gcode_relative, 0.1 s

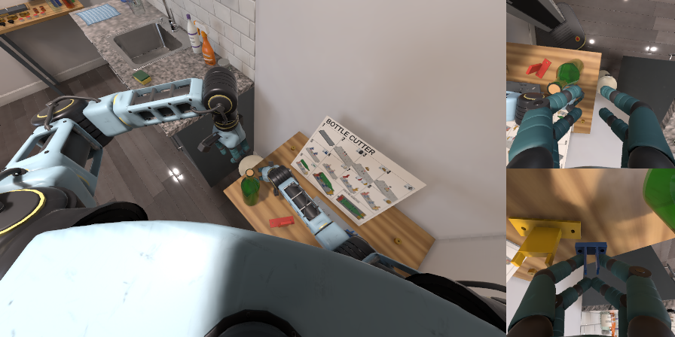R 466 22 80, 47 22 -85, -42 91 0, 14, tips 19 -14 131, 19 16 131, -19 7 128, -19 -6 128. L 377 139 353, 1 0 -100, 51 86 1, 26, tips 18 21 131, 19 -21 131, -19 -21 131, -19 20 131. Base. Camera 116 15 804, 43 10 -90, 22 -98 0

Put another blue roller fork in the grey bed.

T1 G91 G1 X-16.4 Y-19.4 Z8.0 A0.1 B0.0 C-4.4 S0.2
T1 M100 (thumb) 0.0 -1.1 0.1
T1 M100 (index) 0.0 1.1 0.0
T1 M100 (ring) 0.0 -1.0 0.0
T2 G91 G1 X-0.4 Y-0.4 Z0.2
